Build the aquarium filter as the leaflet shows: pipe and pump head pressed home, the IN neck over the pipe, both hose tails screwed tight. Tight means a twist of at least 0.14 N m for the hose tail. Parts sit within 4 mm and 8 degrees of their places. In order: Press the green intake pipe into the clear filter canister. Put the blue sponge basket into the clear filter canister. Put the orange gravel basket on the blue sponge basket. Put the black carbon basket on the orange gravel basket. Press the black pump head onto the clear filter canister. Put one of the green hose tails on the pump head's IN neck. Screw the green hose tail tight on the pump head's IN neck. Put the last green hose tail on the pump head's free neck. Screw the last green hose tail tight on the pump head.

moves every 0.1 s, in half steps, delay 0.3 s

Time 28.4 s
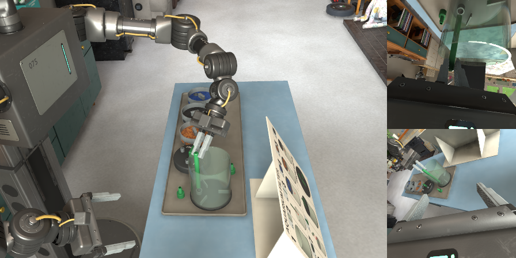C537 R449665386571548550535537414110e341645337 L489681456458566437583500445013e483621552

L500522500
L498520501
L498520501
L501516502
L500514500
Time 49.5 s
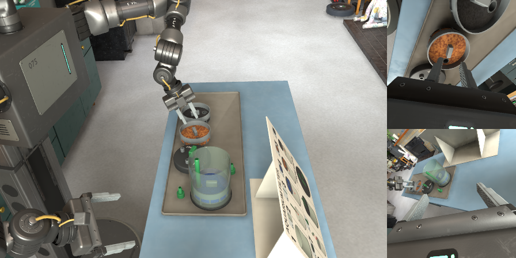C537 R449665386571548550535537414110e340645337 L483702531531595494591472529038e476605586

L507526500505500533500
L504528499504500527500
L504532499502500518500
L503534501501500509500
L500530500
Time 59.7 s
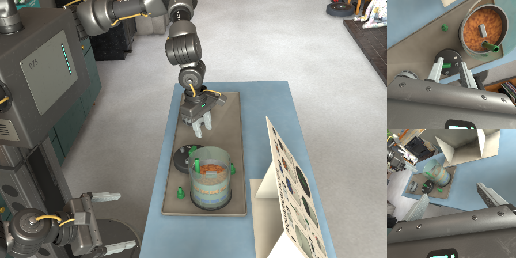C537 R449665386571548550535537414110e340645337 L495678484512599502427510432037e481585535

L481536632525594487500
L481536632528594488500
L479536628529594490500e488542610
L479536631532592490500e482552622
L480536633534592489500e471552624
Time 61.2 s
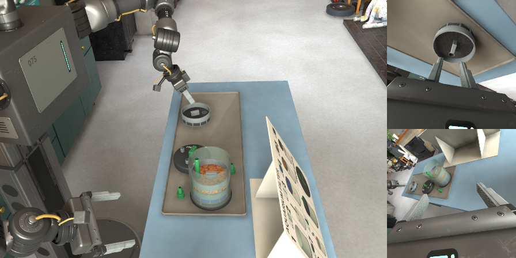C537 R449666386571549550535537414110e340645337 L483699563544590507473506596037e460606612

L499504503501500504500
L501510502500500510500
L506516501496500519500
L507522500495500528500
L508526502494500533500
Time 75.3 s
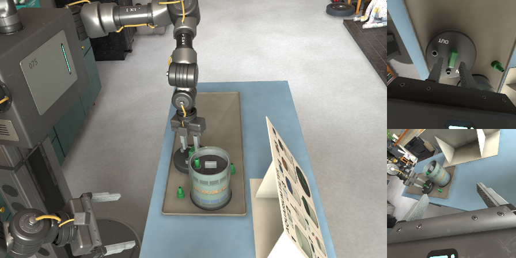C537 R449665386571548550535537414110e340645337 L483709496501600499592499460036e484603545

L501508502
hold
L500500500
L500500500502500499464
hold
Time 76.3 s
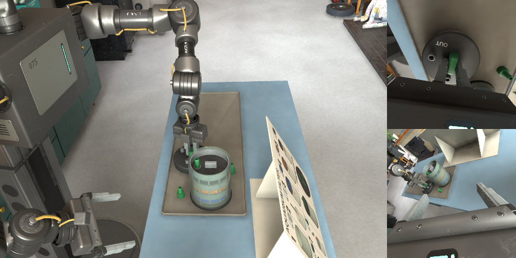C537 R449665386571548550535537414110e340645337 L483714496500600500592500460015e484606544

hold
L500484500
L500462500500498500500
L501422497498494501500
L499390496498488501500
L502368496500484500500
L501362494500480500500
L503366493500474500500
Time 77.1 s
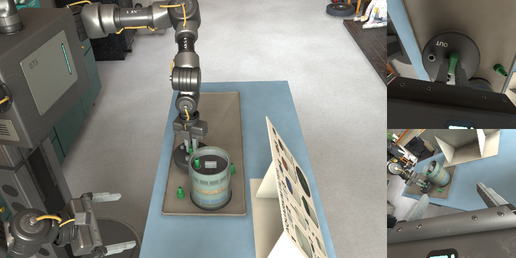C537 R449666386571549550535537414110e340645337 L484706496500600500593500462015e484598546

L503374491500468500500
L505404487500450500500
L507436478500430500500
L511468473500408500500
L511488470500398500500
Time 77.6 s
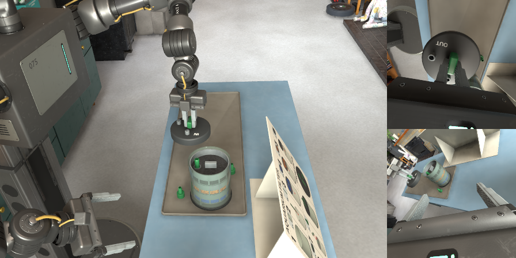C537 R449665386571548550535537414110e340645337 L484675494500600500598500482015e480579550

L513496469500392500500e501508470
L512498468500390500500e497494463
L512496468500390500500e497496463
L510496469500390500500e500504471
L511496470500390500500e497500468
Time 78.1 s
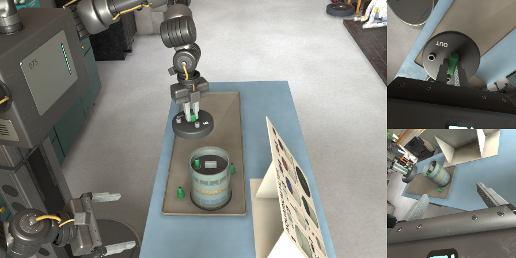C537 R449666386571549550535537414110e340645337 L487670488500600500583500556015e480579544

L513496469500390500500e496496469
L513496469500390500500e496500466
L510498469500390500500e495500467
L510496469500388500500e496502469
L510496469502390499500e495502467
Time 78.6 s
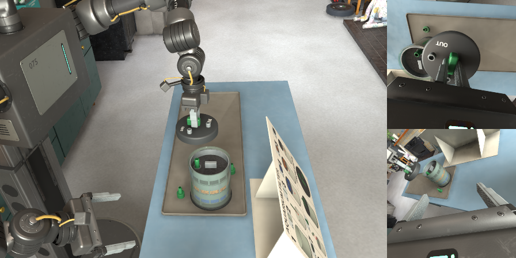C537 R449665386571549550535537414110e340645337 L490670481499600500515500599015e479579538

L511496470502390499500e495502467
L511498470500390500500e495504467
L513498469499388498500e493500468
L512496468500390500500e495508467
L511496470500390500500e492504464
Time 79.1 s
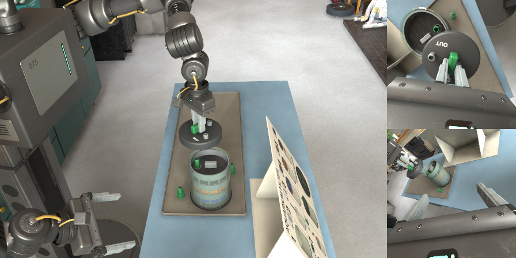C537 R449665386571549550535537414110e340645337 L492670474500600500432499573015e478580530

L510496469500390500500e493510466
L511496470502390499500e488498465
L510496469500390500500e489504464
L511496470500390500500e488500465
L513496469499390498500e491510465
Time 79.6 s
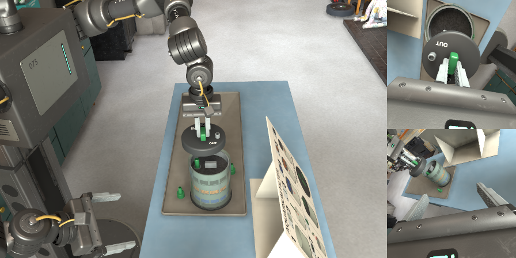C537 R449666386571548550535537414110e340645337 L495670466500600500400500491015e477581522

L513498469500390500500e491516465
L511500470500394500500
L507504475500410500500
L508510483502434499500
L503512491500462500500
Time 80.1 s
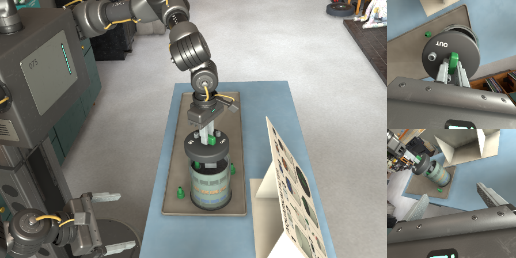C537 R449665386571548550535537414110e340645337 L499670458499600500454500411015e474585512

L501510497500482500500
L498504501
hold
hold
hold
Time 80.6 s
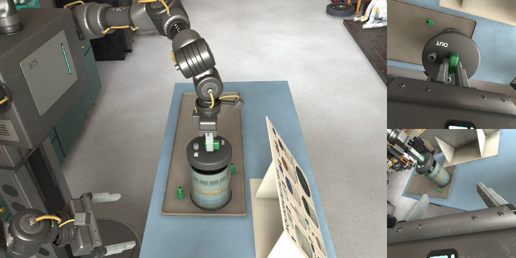C537 R449666386571548550535537414110e340645337 L500672455500600500493500400015e474589508

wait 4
L498498501
L497500499
L497506499499498498500
L497510499
L498516501
L498518501
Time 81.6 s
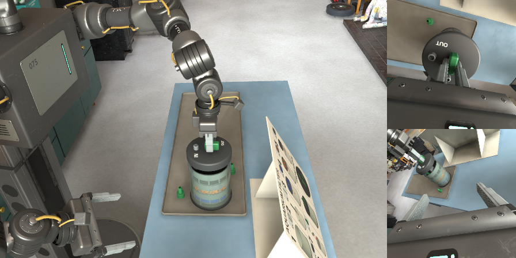C537 R449666386571548550535537414110e340645337 L499673455500600500493500400015e474590509

L498520501
L500518500
L500514500
L500514500
hold
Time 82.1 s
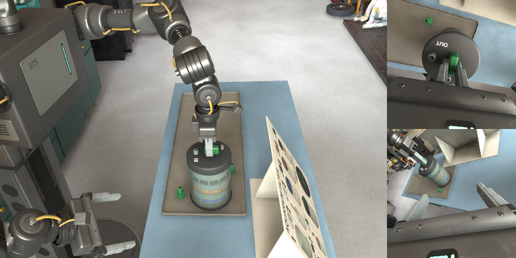C537 R449665386571548550535537414110e340645337 L499677455500600500494500400015e474593509

hold
L498508501
L498502501
hold
hold
hold
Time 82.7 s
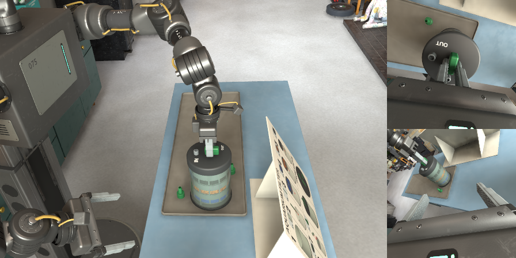C537 R449666386571548550535537414110e340645337 L499677455500600500494500400015e474593509

hold
hold
L499494498
L497490499
L498488501
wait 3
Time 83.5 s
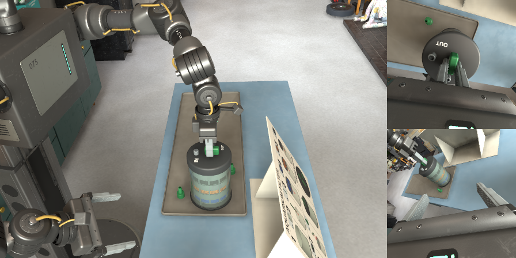C537 R449666386571549550535537414110e340645337 L499677455500600500494500400015e475593509

L497492499500500500514
hold
hold
L498498501
hold
hold
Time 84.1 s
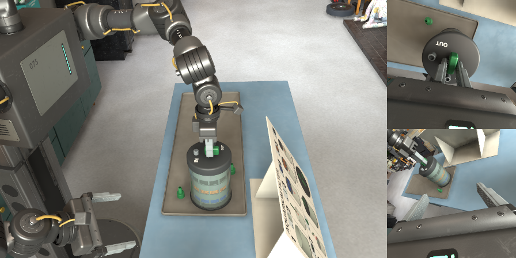C537 R449665386571548550535537414110e340645337 L499676455500600500493500400029e474592509

hold
hold
hold
L501502502
L501502502
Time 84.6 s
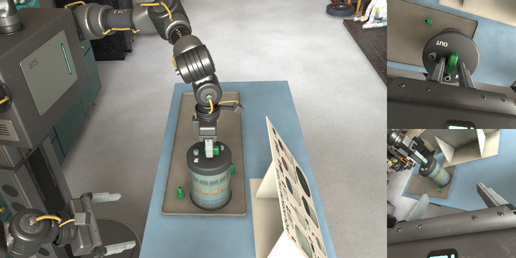C537 R449666386571548550535537414110e340645337 L499676455500600500493500400029e474592509

hold
hold
hold
L500484500
L501466502500502500500
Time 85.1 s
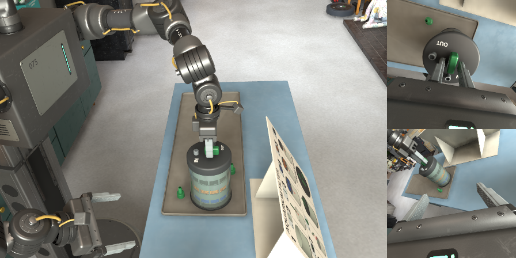C537 R449665386571548550535537414110e340645337 L499677455500600500493500400029e474592509

L503442505500508500500e492450506
L505430511500518500505e487430509
L517436525500544500500e488430518
L526458538500568500500
L537482550500588500497
L541494557500600500500
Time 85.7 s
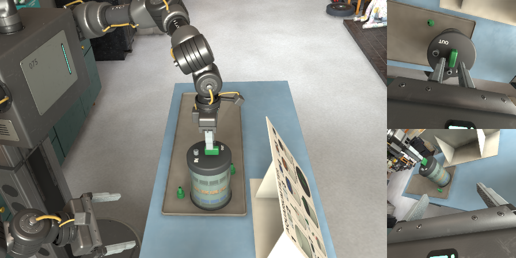C537 R449665386571548550535537414110e340645337 L500668456500600500488500401029e473585510

L544500560500606500500
L541500559500606500500e502472530
L540510555500600500500e505488525
L537526550502592499500e513512525
L532558543500578500500e524546525
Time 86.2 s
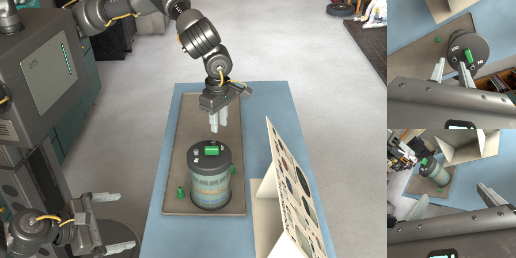C537 R449665386571548550535537414110e340645337 L508662467500600499427500431031e473576517

L525586533500560500500e528568520
L516612523500540500500e527584511
L509622513502524499500e522594504
L503622508502512499500
L501614502
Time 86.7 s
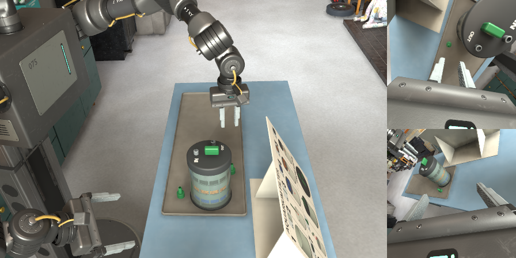C537 R449665386571548550535537414110e340645337 L517674478499600500400499497031e478585524

L500588500499502498500
L500560500
L501528502
hold
hold
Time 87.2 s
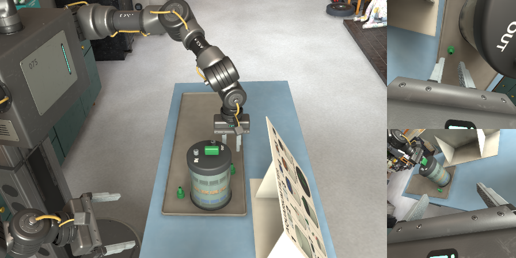C537 R449665386571548550535537414110e340645337 L517698480499600500400499506031e480601522

hold
hold
hold
L500498500
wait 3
L500506500
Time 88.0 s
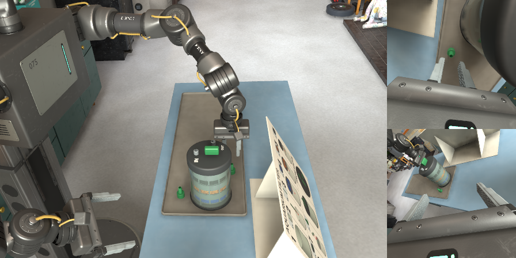C537 R449665386571548550535537414110e340645337 L517702480500600500400500506031e480604522

L500516500
L500534500
L503546501
L502552499e494552492
L502548499e494552495
L500542500
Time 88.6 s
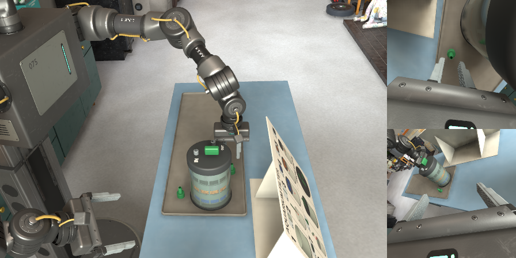C537 R449665386571548550535537414110e340645337 L518707480500600500400500506031e480608521

L500534500
L498524501
L498516501
hold
hold
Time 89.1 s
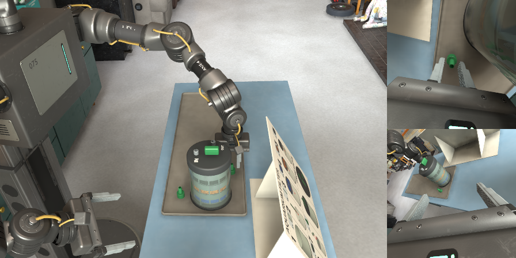C537 R449665386571548550535537414110e340645337 L518716479500600500400500506031e479617519

hold
L500500500500500500468
hold
L500500500
hold
hold
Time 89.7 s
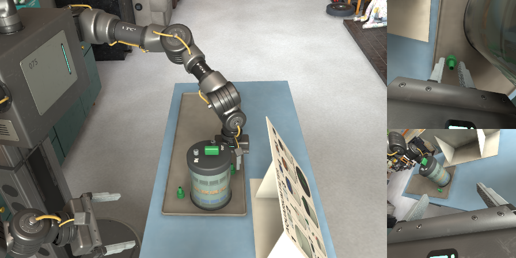C537 R449665386571548550535537414110e340645337 L518717480500600500400500506028e479618519

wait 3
L500482500
L500460500
L501424502
L498396501
L500372500
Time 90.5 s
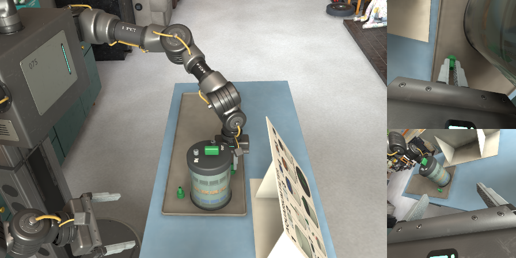C537 R449665386571548550535537414110e340645337 L518717479500600500400500506011e479617519

L497366499501498502500
L495366496501494502500
L490366492501490502500e488408504
L484368487501484502500e482406498
L475374478500474500500e474404491
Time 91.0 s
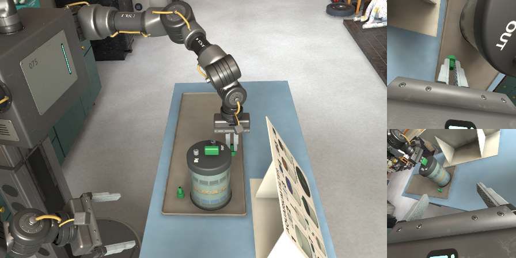C537 R449665386571548550535537414110e340645337 L518692479501600500400501506011e481600524

L460394467500456500500e473416485
L444422454500438500500e471432479
L424454436499418503500e474454469
L412484425499404503500e478478461
L409506424499402503500e482494456
